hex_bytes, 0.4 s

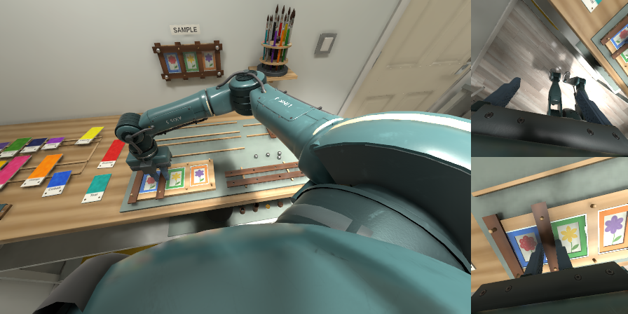R -255 450 314, 0 100 0, 99 0 17, 23. L -387 219 -9, 0 100 0, 76 0 64, 110. Base. Head -40 48. Camera 1347, 0 74 67, 100 0 0

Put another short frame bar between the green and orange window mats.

81E82E7A57FC7F9800B0B800800800800800800000800800800800800
